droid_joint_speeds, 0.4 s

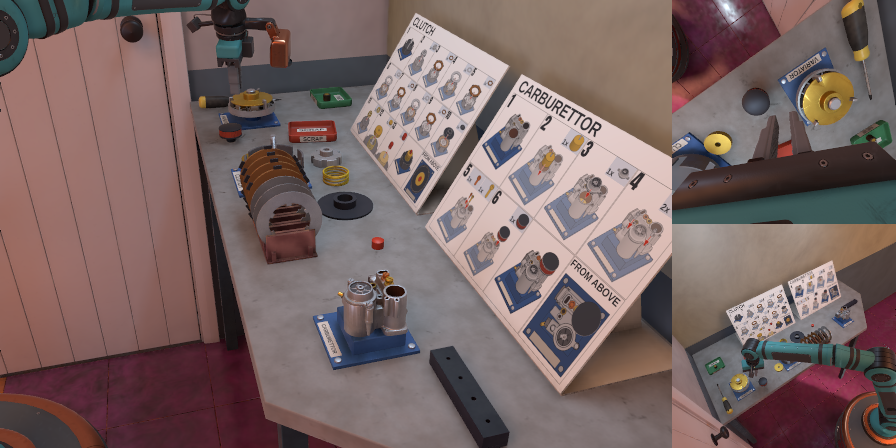R joints -46 19 79 6 74 61, 608 609 118, 2 18 -98, 27 95 18, 17. Camera 527 -830 581, 18 85 -50, 98 -21 0

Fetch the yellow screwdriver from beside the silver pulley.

[-0.20, 0.27, -0.36, 0.03, 0.04, -0.16, 0.85]
